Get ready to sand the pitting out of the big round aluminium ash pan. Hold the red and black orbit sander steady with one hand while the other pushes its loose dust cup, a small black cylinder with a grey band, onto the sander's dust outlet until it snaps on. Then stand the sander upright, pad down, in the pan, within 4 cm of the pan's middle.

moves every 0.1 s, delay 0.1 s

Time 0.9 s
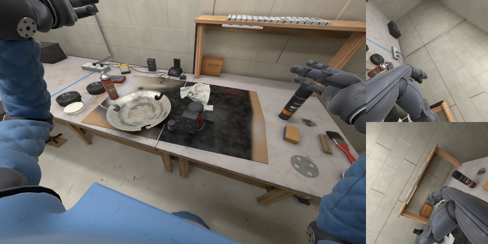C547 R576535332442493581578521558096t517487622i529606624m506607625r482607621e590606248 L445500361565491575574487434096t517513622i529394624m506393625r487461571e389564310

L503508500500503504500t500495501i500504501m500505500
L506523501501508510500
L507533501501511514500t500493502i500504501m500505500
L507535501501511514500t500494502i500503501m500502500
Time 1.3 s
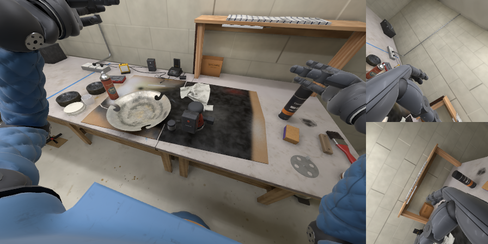C547 R576535332442493581578521559096t517487622i529606624m506607625r482607621e590606248 L448509362573500568568497427094t517508623i529398625m506398625r487460567e384571302

L508535502501511514500t500482504i499510502m500508501r500500498
L509535502500511515500t499500500i500501500m500501500r500500499e488515474
L509535502500511515500t500490501i500506501m500507500r500500499e488510476
L509534502501511514500t500508498i500496499m500498500r500500501e490508478
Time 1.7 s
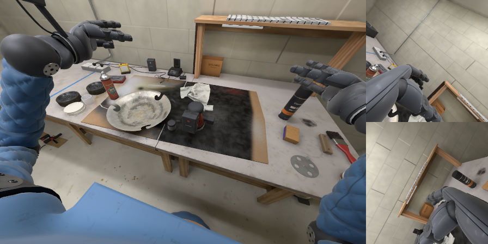C547 R576535332442493581578521559096t517487622i529606624m506607625r482607621e590606248 L451524363581515556555510417080t516499625i528403626m506402625r487460566e381578293

L509535502501511514500t500497500i500502500m500504500r500499500
L509535502501511515500t500508498i500496499m500497500r500500501
L509534503500511515500
L509534502500511514500
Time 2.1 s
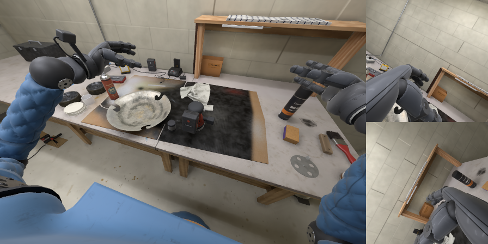C547 R576535332442493581578521559096t517487622i529606624m506607625r482607621e590606248 L456543365584536540534522409085t517503624i528402625m506402625r487460566e375579283

L509535502501511514500
L510535502501511515500
L511534502500511515500
L511534502500511514500e492477506
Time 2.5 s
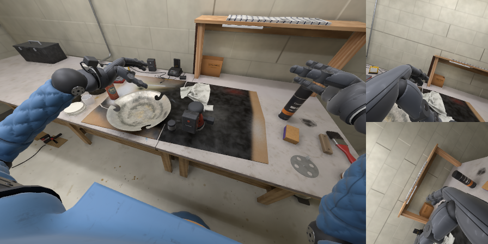C547 R576535332442493581578521558096t517487622i529606624m506607625r482607621e590606248 L460558366581552528515528405088t517505624i528401625m506401625r487460567e372575281

L510534502501511514500e495479509
L509534502501511515500e501487512
L510534502501511515500
L510535502501511514500
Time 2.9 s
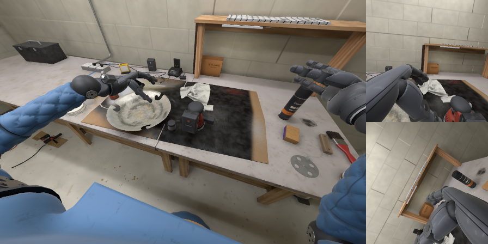C547 R576535332442493581578521558096t517487622i529606624m506607625r482607621e590606248 L464577367569571514489529405088t517505624i528401625m506401625r487460567e371567286

L511535501500511514500
L511534501500511515500
L511534502501511515500
L511535502501511515500
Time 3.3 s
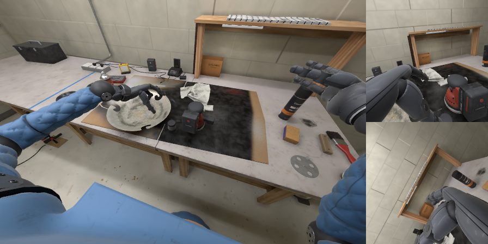C547 R576535332442493581578521558096t517487622i529606624m506607625r482607621e590606248 L468592368556583504469525408088t517505624i528401625m506401625r487460567e375570291

L511535501501511515500
L512535501501511514500
L509525501501508510500
L503509500
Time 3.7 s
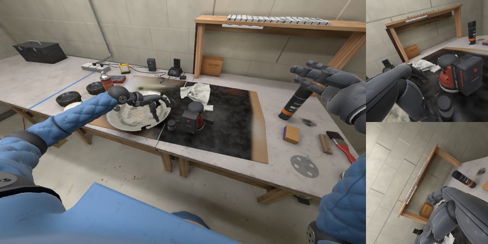C547 R576535332442493581578521558096t517487622i529606624m506607625r482607621e590606248 L472609369536593497449516416088t517505624i528401625m506401625r487460567e385578298

L500500499
L500499498500500501500
hold
Lt500499500
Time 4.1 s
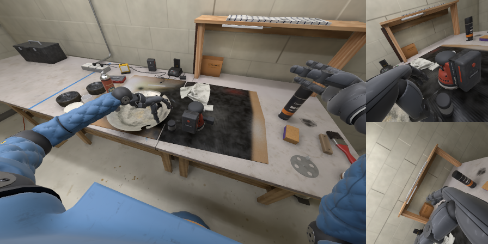C547 R576535332442493581578521558096t517487622i529606624m506607625r482607621e590606248 L472610369534594497448516416088t517505624i528401625m506401625r487460567e385578299

L508508496500502499500t500495500i500504500m500504500
L520523492500507499500
L521531491500507500500t500495500i500503500m500504500
L514531494500504500500t500496500i500503500m500504500
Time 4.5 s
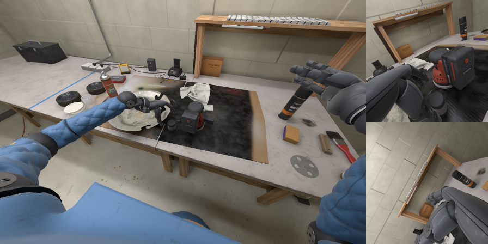C547 R576535332442493581578521558096t517487622i529606624m506607625r482607621e590606248 L479619366534594494442516420079t517500624i528405625m506405625r487460567e389583299

L508526497t500495500i500503500m500504500
L504520498t500495500i500503500m500505500
L502511498t500496500i500503500m500505500
L501503498t500496500i500503500m500505500
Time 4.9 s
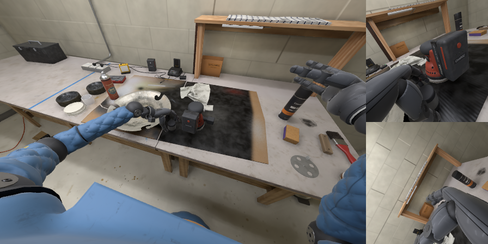C547 R576535332442493581578521558096t517487622i529606624m506607625r482607621e590606248 L481628366534594493441516421070t517495624i528408625m506410625r487460567e392587298

Lt500496500i500503500m500505500
L500499499t500496500i500503500m500505500
Lt500496500i500503500m500505500
Lt500496500i500503500m500505500
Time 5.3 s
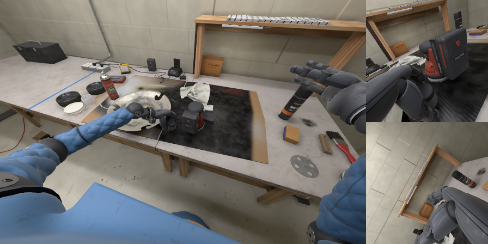C547 R576535332442493581578521558096t517487622i529606624m506607625r482607621e590606248 L481629366535594493441516421060t517491624i527412625m506416625r487460567e392587298

Lt500496500i500503500m500505500
Lt500496500i500504500m500506500
L500498499t500496500m500506500
L500497498t500497500i500504500m500506500
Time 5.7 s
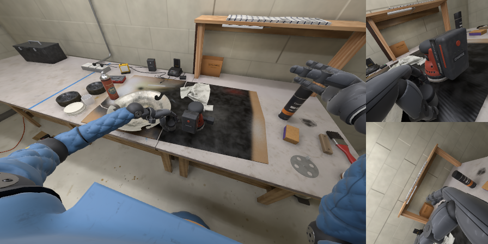C547 R576535332442493581578521558096t517487622i529606624m506607625r482607621e590606248 L481629366535594493441516421049t517485624i527416625m506424625r487460567e392587298

Lt500497500i500504500m500506500
Lt500501500i500504500m500501500
Li500505500m500500499
Li500505500
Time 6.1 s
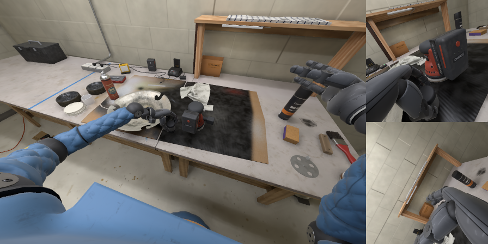C547 R576535332442493581578521558096t517487622i529606624m506607625r482607621e590606248 L481628366535594493441516421046t517486624i527421625m506426625r487460567e392587298

Li499506500
Rr500498500 Li499506500
Rr502475501 Li499506500
Rr505446485 Li499507500
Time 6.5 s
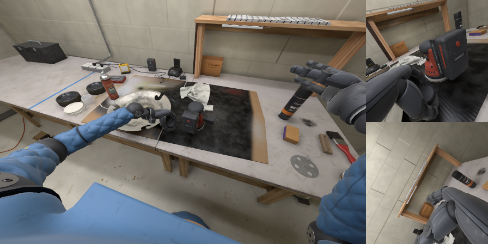C547 R576535332442493581578521558096t517487622i529606624m506607625r482605621e590606248 L481628366535594493441516421043t517486624i526428625m506426624r487460567e392587298

Rr504442459 Lt500498500i500502500
Rr502463447 Lt500494500i500502499m500502500r500500499
Rr500487466 Lr500500497
Lt500494499i500503499m500502500
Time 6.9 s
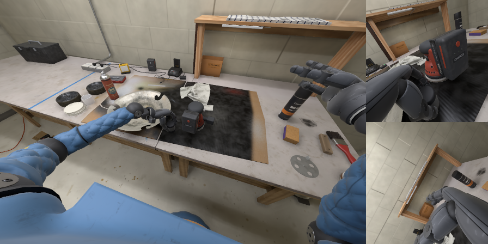C547 R576535332442493581578521558096t517487622i529606624m506607625r487541575e590606248 L481628366535594493441516421041t517486624i526430625m506427624r487460566e392587298

Rr500500495 Lr500500497
Rt500503501i500497501m500497500 L501493499t501492499i500505499m500503499r500499498
Rt500508502i499492501m500491500 L502472499t501487499i499507499m500506499r500499498
R500499499500500499500t500506502i500497501m500497501r500500499 L503452498t502485498i499508498m500507498r500500497
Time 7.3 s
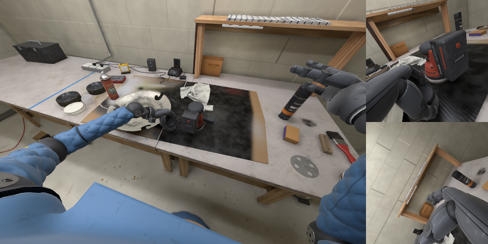C547 R576535332442493581578521558096t517489622i529604624m506605625r487540567e590606248 L481626365534594493441516421040t516485623i526430625m506427624r487459562e392587298

R500500498t500525504i499489503m500487501r500500497 L503444498i499509498r500500497
R500500498500499499500t500504500i500496500m500496500r500499500 L503444498m500507498
R500500499i500498499r500500501 L504444498r500499497
R500500499500499499500i500502498m500502499 L508446497t501485498
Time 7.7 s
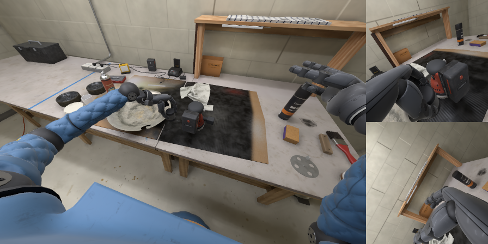C547 R576536332441494580578520559075t517503625i528594626m506595625r487540566e591606248 L483602365535594493441516421039t517484624i526430625m506428624r487459559e391580303

Rt500508501i500499501m500494500r500501499 L518451495
R500500499500500499500t500499500i500500499m500500499r500501500 L530458493500499500500
Ri500500499m500502500r500500501 L540466491500497500500
R500500499500499499500t500494499i500501499r500500501 L543475489501494500500t502485498r500499499
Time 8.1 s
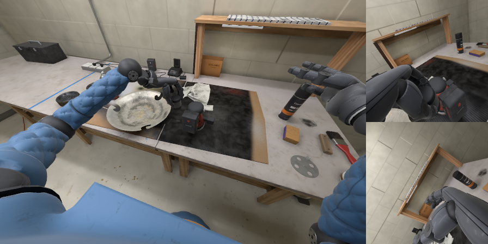C547 R576536332440495580578519559077t517501625i528595625m506594625r487541566e591606247 L492582363535594494442516420038t516484624i526431625m506428624r487458557e398575311

Rt500497499 L537486490501489500500
R500499498500500499500 L528494492500484500500
R499499498 L524498492500481500500
R499500499501499499500 L523498493500481500500
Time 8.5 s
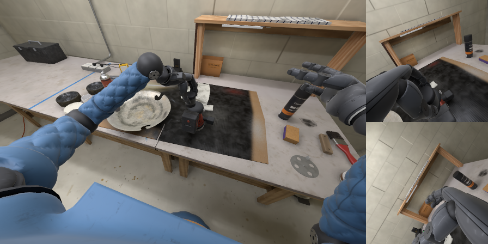C547 R576537332440496580578518560083t517497624i528596625m506597625r487541567e591606247 L508577360535594501459516410039t517484624i526431625m506428624r486457556e413575319

R500500499501499499500 L523498493500481499500
R500500499500500499500 L523499493501481500500
R499500499500500499500 L524500492501481500500e540498506
R499500499500499499500 L527503492500483500500e541498504
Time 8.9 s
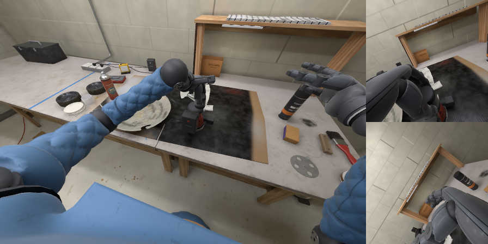C547 R575537332439496579578516561083t517497623i528596625m506597625r487541567e592606246 L518577358533594512487517402038t517484624i526431625m506428624r486457556e429576322

R499500499500499499500 L532516492500488500500e539505498
R500499499500500499500 L537529491500493500500e535511492
R499499499500500499500 L537536491e530514489
R498500499500499499500 L536538491e527514488
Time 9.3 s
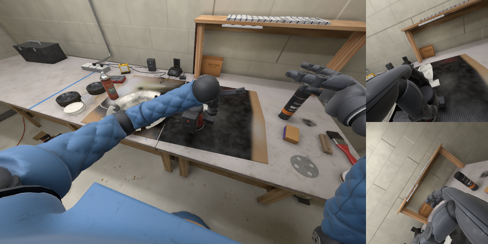C547 R575538332439497579578515561083t517497623i528596625m506597625r487541567e592606246 L533587355531594516503516401038t517484624i526431625m506428624r486457556e446578322

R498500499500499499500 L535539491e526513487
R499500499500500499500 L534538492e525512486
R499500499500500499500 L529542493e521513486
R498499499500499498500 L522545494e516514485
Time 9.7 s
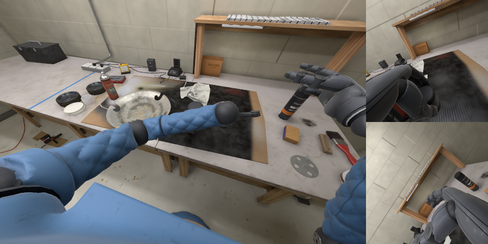C547 R575539332438498578578514562083t517497623i528596625m506597625r487541567e592606245 L550607351530594517503516401038t517484624i526431625m506428624r486457556e460585315

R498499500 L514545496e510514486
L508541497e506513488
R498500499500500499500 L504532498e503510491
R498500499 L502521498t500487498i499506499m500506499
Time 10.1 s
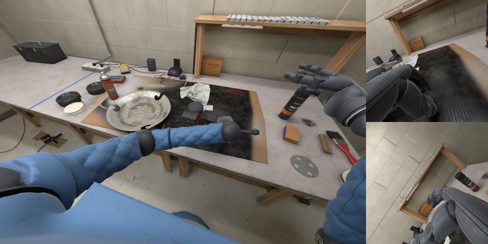C547 R575539333437499578577513562083t517497623i528596625m506597625r487541567e593606245 L555624350530594517503516401024t518475623i525437623m506432623r486457556e463590310

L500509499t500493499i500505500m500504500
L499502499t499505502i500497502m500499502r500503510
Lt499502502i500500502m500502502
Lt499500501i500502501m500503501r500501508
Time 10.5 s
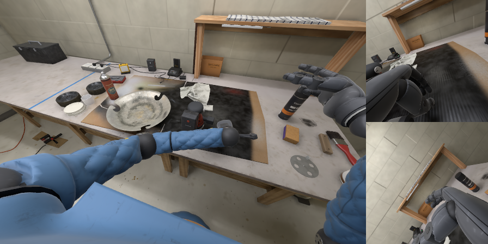C547 R575539333437500578577512562083t517497623i528596625m506597625r487541567e593606245 L556628350531594517503516401017t517470623i525439624m506435624r487460562e463592308

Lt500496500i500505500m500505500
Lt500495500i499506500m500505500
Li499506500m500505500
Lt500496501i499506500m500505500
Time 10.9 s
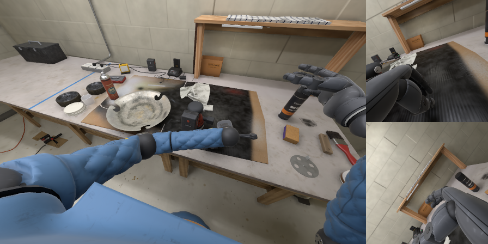C547 R575539333437500578577512562083t517497623i528596625m506597625r487541567e593606245 L556628350531594517503516401007t517466623i524445625m506442625r487460566e463592308

Lt500496500m500505500
Rt500502500i500499500m500499500 L499498499t500499500i500499500m500501500
R501501499497499495500 L498482501t500506500i501486501m500492500
R505505498494497489500t500515501i499493501m500493500r500500498 L496460503t500512500i502482501m500486500
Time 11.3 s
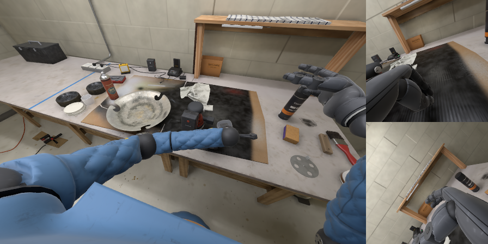C547 R575540333437503578577511562081t517498624i528595625m506596625r487541567e595605244 L556625350531594517503516401005t517465624i524444625m506443625r487460566e463591309

R507507498492496486500t500503500i500497500m500497500r500499500 L495447504t500516500i502481500m500482500e500482515
R507507499491495485500t500509501i500495501m500496500r500500499 L493446504t500517500i502483499m500482500e501479516
R507508499491495484500t500495500i500501500m500501500r500500501 L486450508500499500500t500518500i502483499m500482500e496481514
R507507498492496484500 L476456513501497500500t500518500i502483499m500483500e489483514
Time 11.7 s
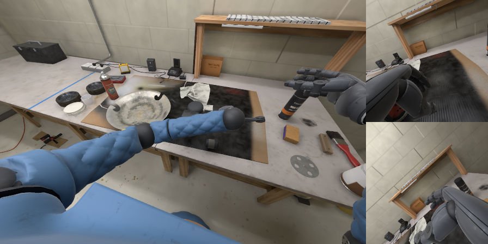C547 R578544332435524572575503566068t517507624i528591625m506592625r487540566e604600243 L553605352531594517503516401043t517482624i526423625m506423625r487460566e463585314

R506507498492496485500t500495499m500501500 L466464517501496501500t500518500i502483500m500483500
R505507499491496485500i500501499 L461471520501496501500t500515500i501486500m500486500
R505507500491496485500 L458476522501495501500
R506508499491496485500 L456478523501495501500e471490511
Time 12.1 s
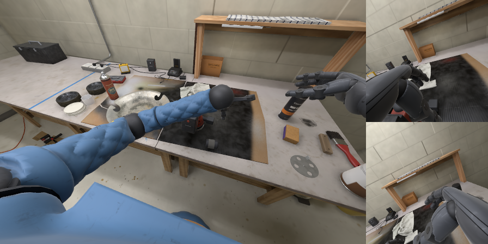C547 R582549332439548563570495571074t517502624i528592625m506593625r487540567e613592242 L538591361529594520509518402085t517504624i528402625m506403625r487460566e455580320

R506508498491495484500 L454484522501495501500e467492509
R504508499491495484500 L452492521502496501500e464497504
R498511500492496485500 L451499521502496501500e462501500
R491514501492496485500 L451501521502496501500e461501498
